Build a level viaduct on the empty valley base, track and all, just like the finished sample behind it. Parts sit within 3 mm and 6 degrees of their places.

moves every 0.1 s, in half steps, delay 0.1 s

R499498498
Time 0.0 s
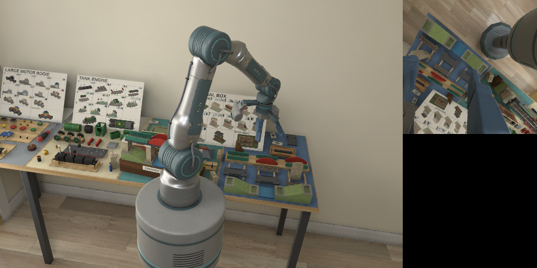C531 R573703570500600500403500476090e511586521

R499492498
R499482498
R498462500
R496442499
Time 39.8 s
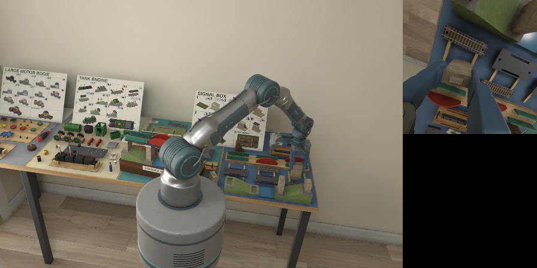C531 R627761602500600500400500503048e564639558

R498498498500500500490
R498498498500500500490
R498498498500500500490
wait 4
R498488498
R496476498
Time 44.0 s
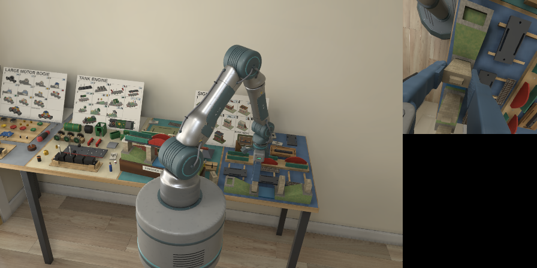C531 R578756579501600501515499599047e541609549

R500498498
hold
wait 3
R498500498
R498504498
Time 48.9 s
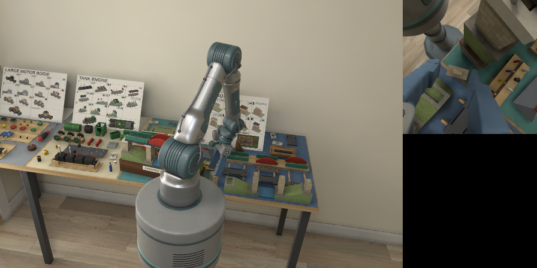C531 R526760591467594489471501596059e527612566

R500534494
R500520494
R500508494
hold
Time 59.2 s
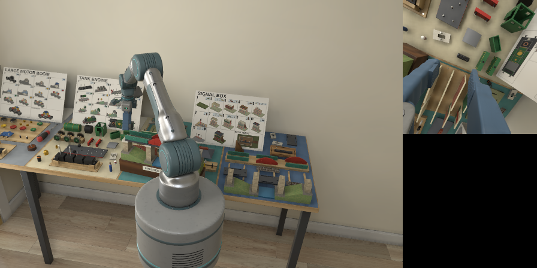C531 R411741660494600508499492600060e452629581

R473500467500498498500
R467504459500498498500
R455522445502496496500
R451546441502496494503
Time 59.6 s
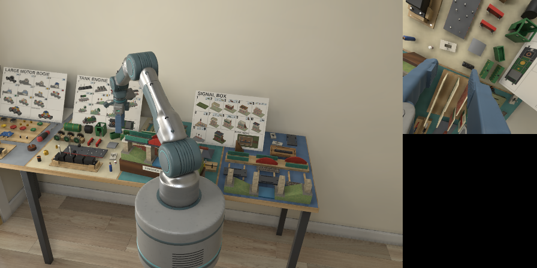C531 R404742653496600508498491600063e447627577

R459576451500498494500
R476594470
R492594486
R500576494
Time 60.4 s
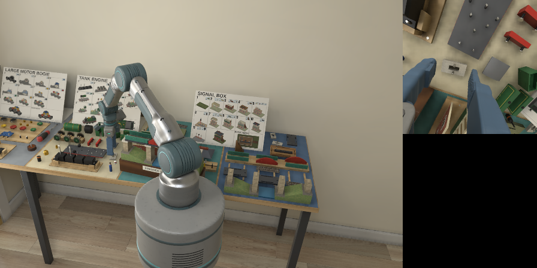C531 R395769643500600509496491600066e436641579

hold
R502498498
hold
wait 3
R506496500
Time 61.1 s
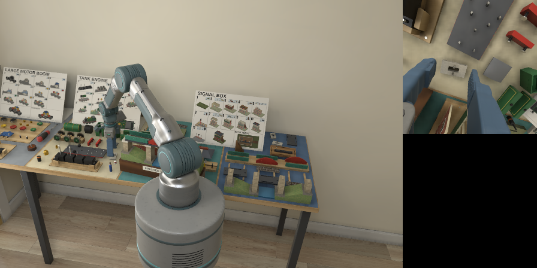C531 R395770643500600509496491600066e436641579

hold
hold
R502498498
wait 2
R504500494
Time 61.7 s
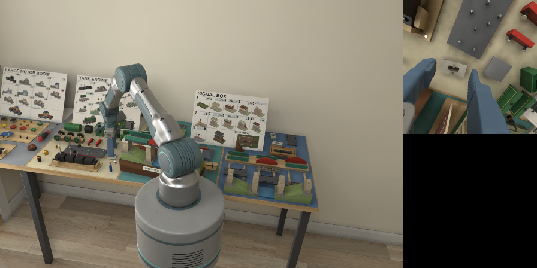C531 R395770643500600509496491600066e436641579

R504506490
R504520490
R502530492
R502528494
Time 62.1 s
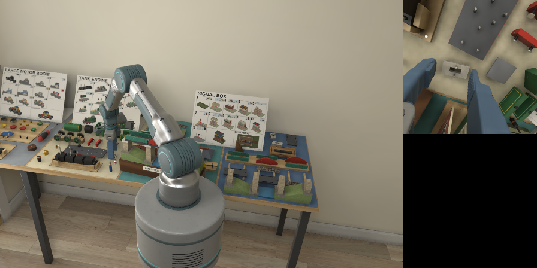C531 R396774641500600509496491600066e436642579

R502516496
R502506498
R502502498
hold
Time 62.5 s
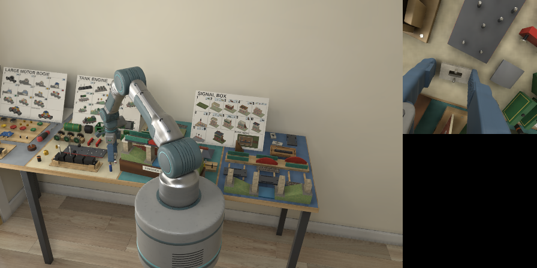C531 R396777641500600509496491600066e435645580

hold
R502496498500500500460
R502496498500500500460
R502496498500500500460
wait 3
R502498500500500500460
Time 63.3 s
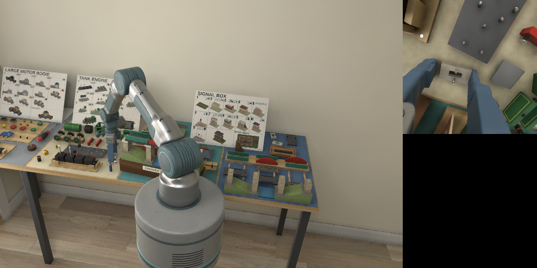C531 R396777641500600509496491600058e435645580

R502498500500500500490
R502498498500500500490
R502496498500500500490
hold
hold
R502498498
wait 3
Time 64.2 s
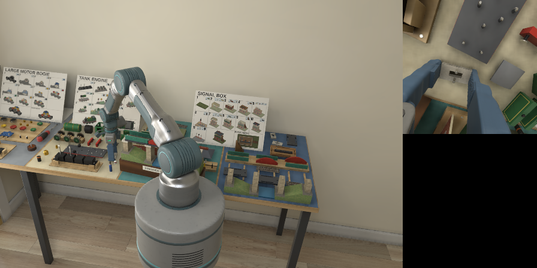C531 R395778641500600509496491600057e435645580

R502486498
R502474498
R502450500
R502430498
R502406496500498500500
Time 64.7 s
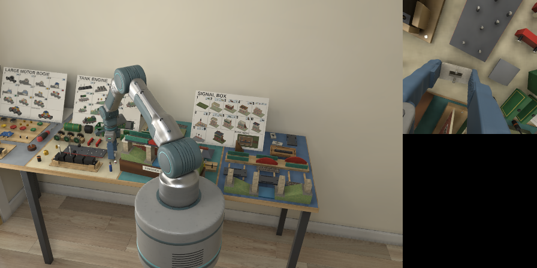C531 R395773641500600509496491600057e436642579

R500394492500492500500
R494392476500476498500
R487404456500456496500
R481430440500438494500
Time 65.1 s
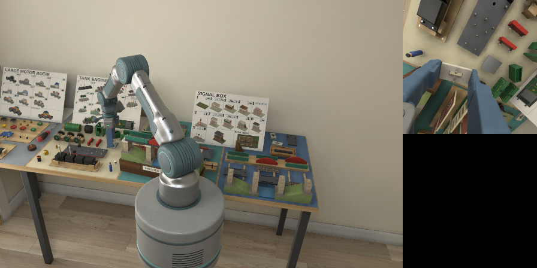C531 R395752639499600509487491599057e439628572

R477456431499428492500
R477478426499424491500
R476490424497422492500
R478496425497422493500
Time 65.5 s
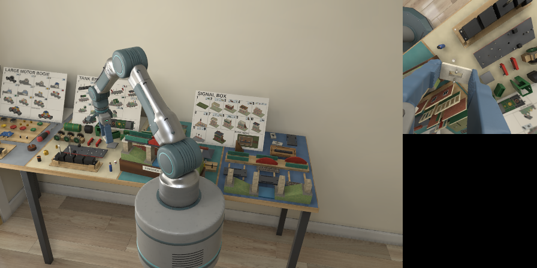C531 R390742625500600510441492580057e439618562

R477498427498424493500
R477500426499424493500
R475500424499422494500
R476498423498422494500
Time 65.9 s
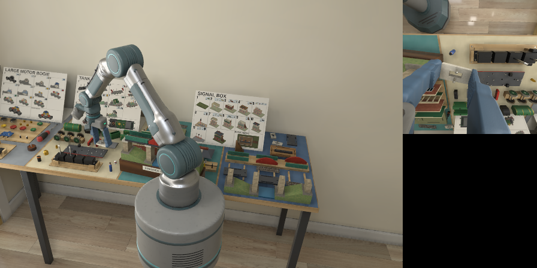C531 R384742610501600509406498535057e436614554

R477498425499424494500
R477498427498424494500
R476500426499424494500
R476500427497422493500
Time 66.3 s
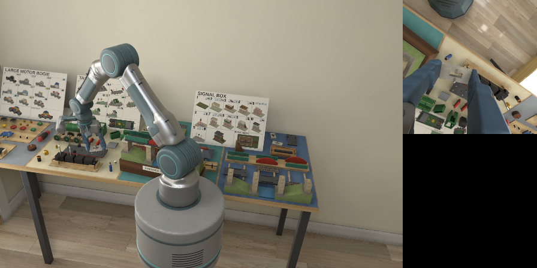C531 R378742594500600509403503478057e433612546

R476500426499422493500
R477500426498424492500
R476498426498424493500
R475498425497422494500
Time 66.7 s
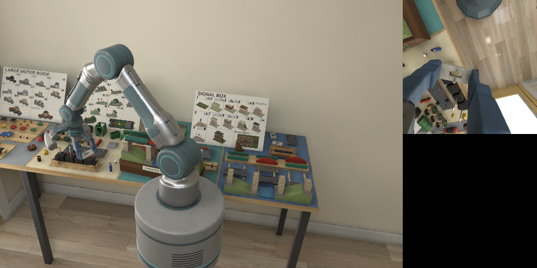C531 R373743578501600509431507428057e430610539

R477500426498422494500
R477500427499422494500
R476500426498424494500
R475500425497424492500
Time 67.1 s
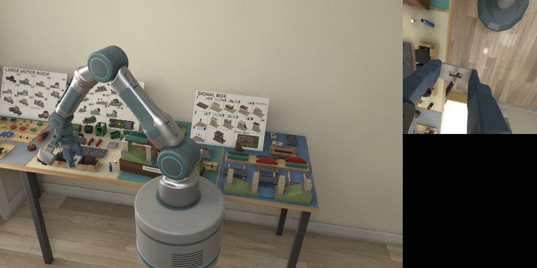C531 R367743563501600509482509402057e427610531

R478500426498422492500
R476498426499422494500
R476498426497424495500
R477500426498424495500
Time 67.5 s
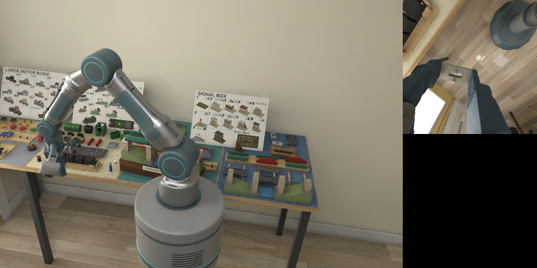C531 R361744547501600509539508408057e424610523

R476500426499422494500
R476498427498422493500
R476498428499424493500
R476500427498424494500
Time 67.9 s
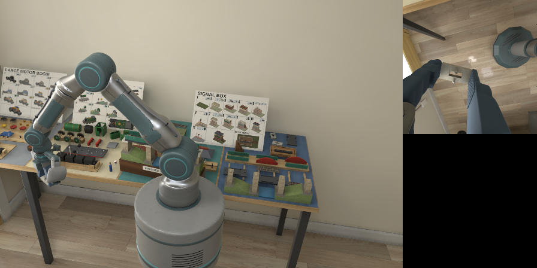C531 R355744531501600508583504445057e421611515

R476500425499422494500
R477500426498422494500
R476500427499422494500
R476500426498424494500
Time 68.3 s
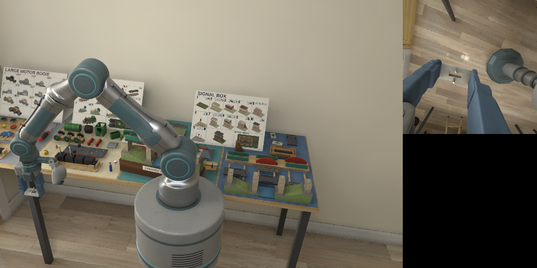C531 R350744516501600508600499499057e417614507

R477500427499424494500
R476498426497422495500
R475500425498422495500
R476500427499422495500
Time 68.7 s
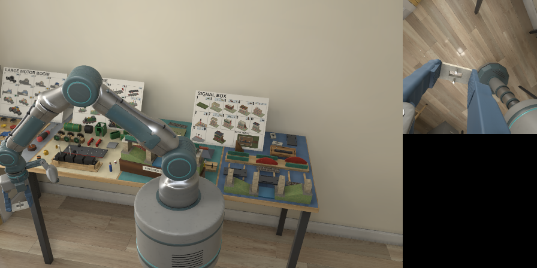C531 R344745500501600508584494554057e414617499

R477500427498424493500
R477500428497426494500
R479500434497432495500
R484498452498450496500
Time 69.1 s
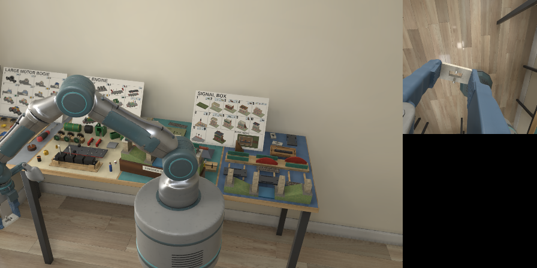C531 R338745485502600508541492591057e411622491

R492498471499468498500
R498498486498484501500
hold
hold
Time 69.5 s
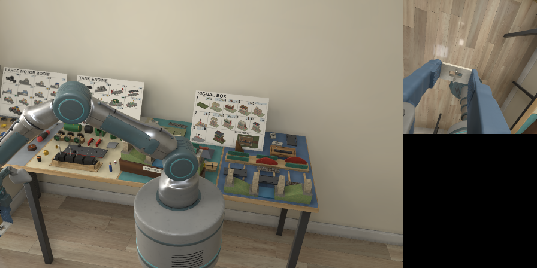C531 R336746478502600508515492599057e410625488

hold
hold
hold
B500499500
B498495500
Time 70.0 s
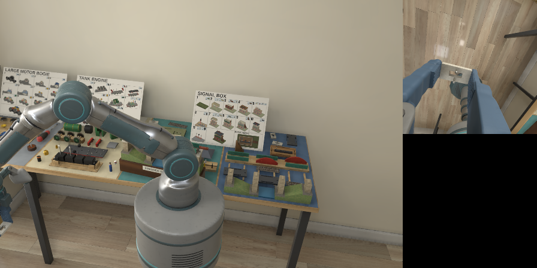C531 R336746478502600507515492599057e410625488

B496490500
B494485500
B492479500
B490474500
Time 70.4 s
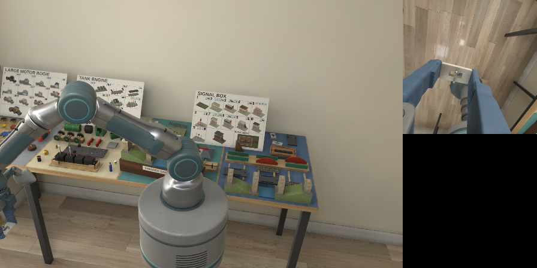C531 R341746477502600507515492599057e414624487

B488469499
B486464499
B484459500
B483455500
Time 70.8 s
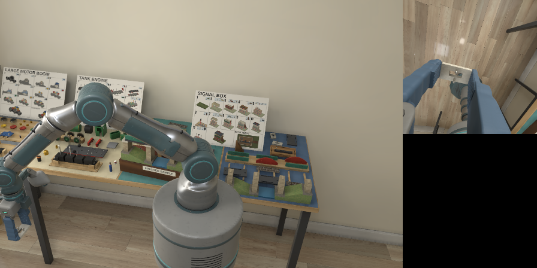C531 R355746475502600507515492599057e428624486

B482451500
B480447499
B478443499
B477440499
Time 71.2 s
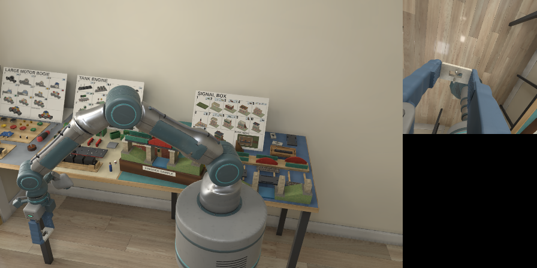C531 R378746473502600507516492598057e449624483

B476437500
B475435500
B475433500
B474432499
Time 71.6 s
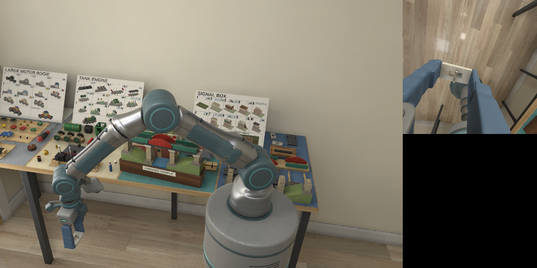C531 R407746469502600507516492598057e477624479

B473430499
B473429499
B473429500
B473429500
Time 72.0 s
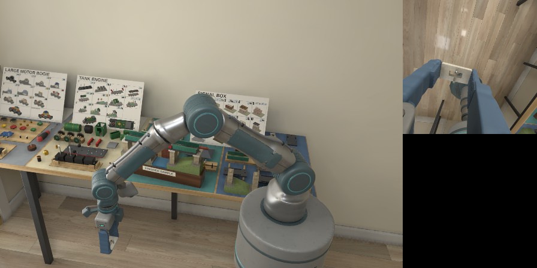C531 R438746465502600507516492598057e509625475

B473429499
B473430499
B474432499
B475433500
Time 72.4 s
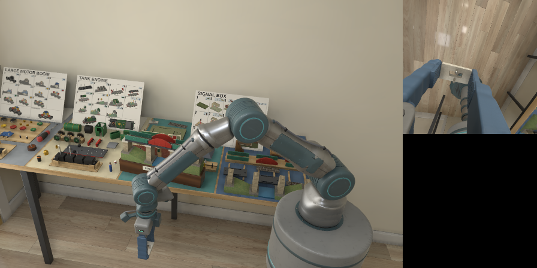C531 R470746461502600507516492598057e541625471

B475435500
B476438499
B477441499
B479444500
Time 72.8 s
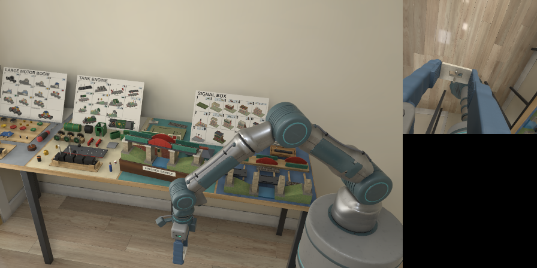C531 R499746457502600507516492598057e570625467

B480447500
B481451499
B483456499
B485460500
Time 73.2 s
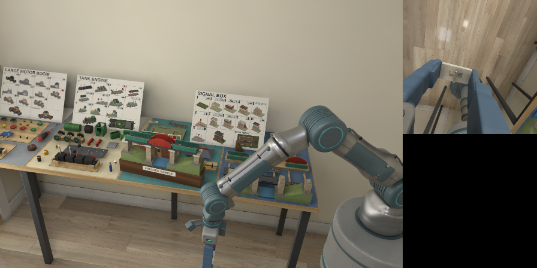C531 R522746454502600507516492598057e594625464

R500498500 B487465500
B488470500
B490475500
B492479500
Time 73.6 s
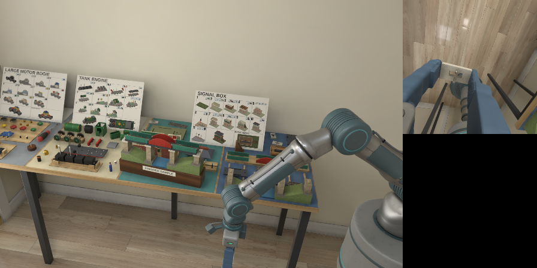C531 R537746452502600507516492598057e610625461

B495485500
B497490500
hold
B502498499
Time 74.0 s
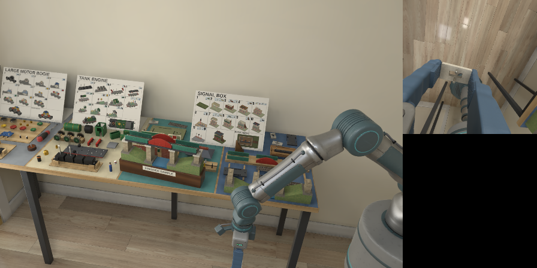C531 R543746451502600507516492598057e617625461

B509496500
B517491500
B524487500
B531484500
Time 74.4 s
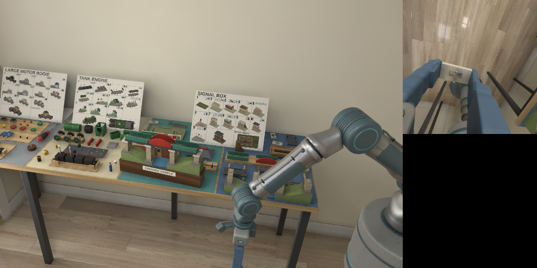C531 R545746456502600508516492598057e619625464

R502498502500500500500 B538481500
B543477500
B548474499
B553472499
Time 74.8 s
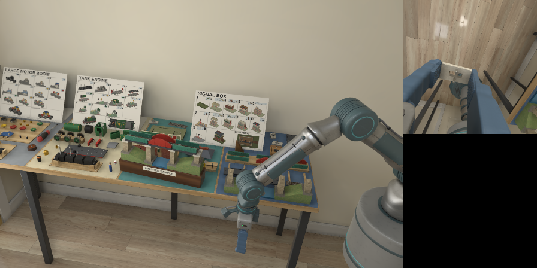C531 R549746474502600508516492598057e623625481

B558470500
B561468500
B562467500
B564466500
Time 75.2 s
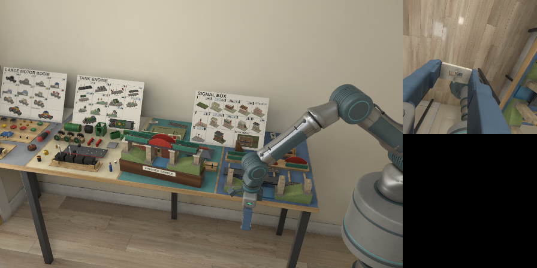C531 R557746502502600508517492598057e630625507

B565466500
B564466499
B562467499
B561468500
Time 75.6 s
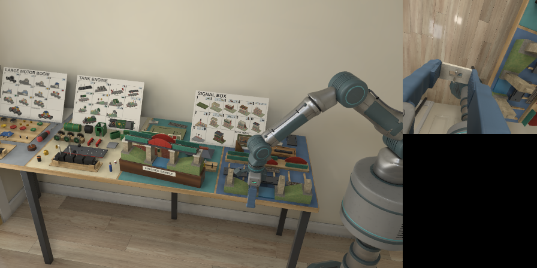C531 R565746532502600507517492598057e638625537

B558469500
B554471500
B549474500
B544477500
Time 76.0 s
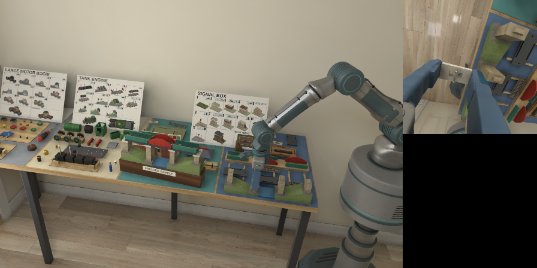C531 R572746558502600507517492598057e646625564

B539480499
B532483499
B525486500
B518490500
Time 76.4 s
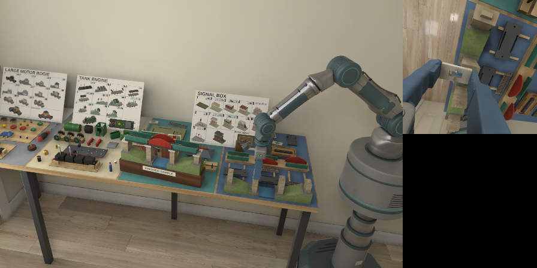C531 R576746575502600507517492598057e650625582

B511495500
hold
hold
hold
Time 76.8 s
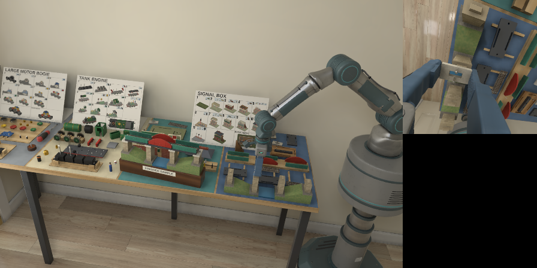C531 R577746579502600507517492598057e652625588

hold
hold
hold
hold
R499494504
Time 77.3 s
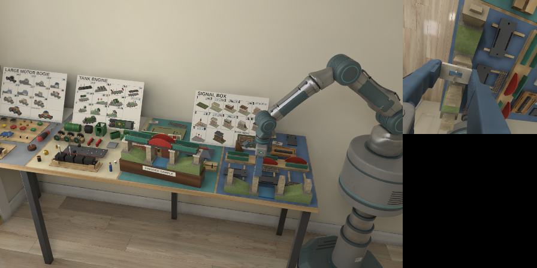C531 R577746579502600508517492598057e652625588

R498492509500498500500
R496502509
R495512507500498500500
R499514504
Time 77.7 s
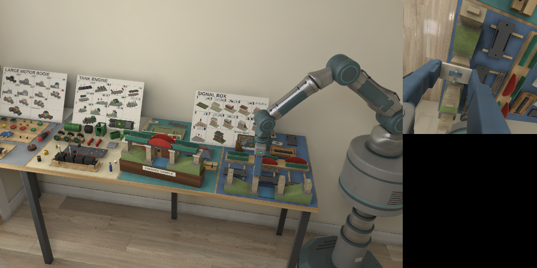C531 R576746581502600507516492598057e651625589

R502508502
R504504499
hold
hold
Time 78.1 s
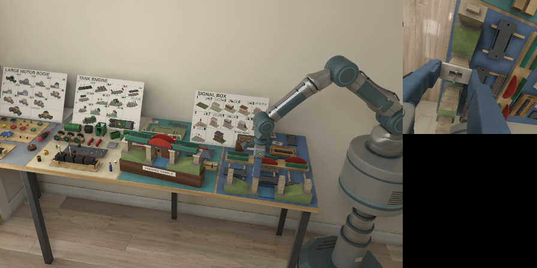C531 R576748581502600508515492599057e650626589

R502498500
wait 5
R502498502
hold
hold
hold
R504498499
R504502501
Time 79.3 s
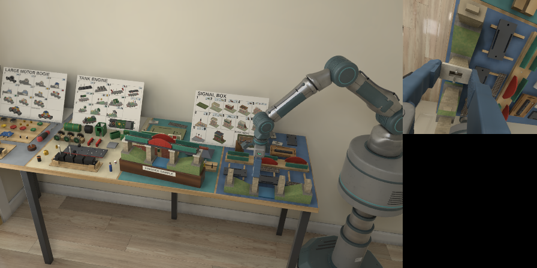C531 R576748582502600508515492599057e650627589

R505506503
R505508503
R504508501
R502508502
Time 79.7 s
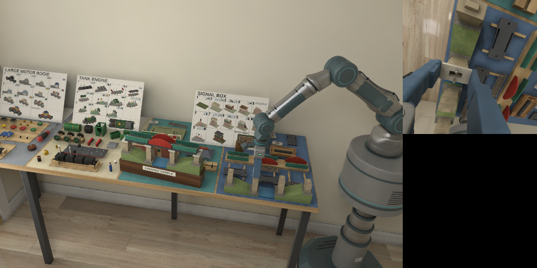C531 R577750582502600508515492599057e650627589

R502508500
R502506500
R502504500
hold
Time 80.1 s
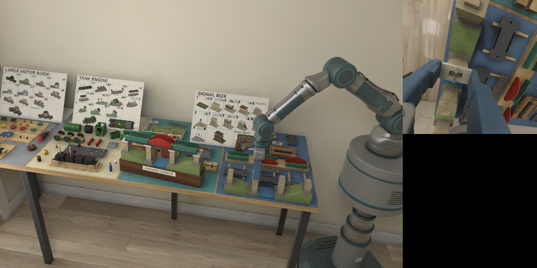C531 R577752582502600508515492599057e649628589

hold
R502498500500500500510
R502498500500500500509
hold
hold
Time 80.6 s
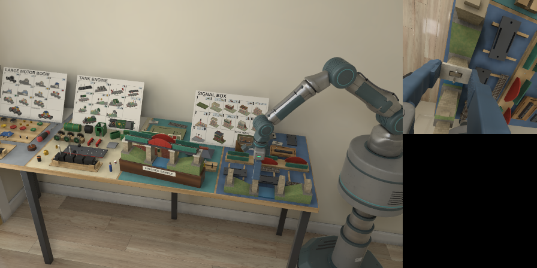C531 R577753582502600507515492599060e649628589

hold
hold
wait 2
R502488502
R503478505
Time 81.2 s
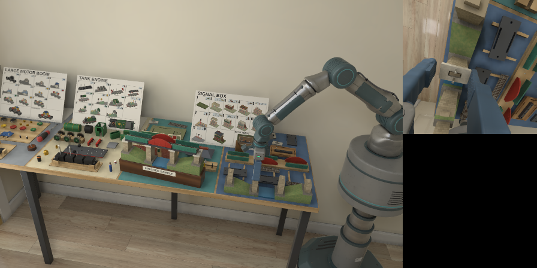C531 R577753582502600507515492599066e649629589

R505458505
R508444509500504500500
R515452524500514500500
R526472544498524502500
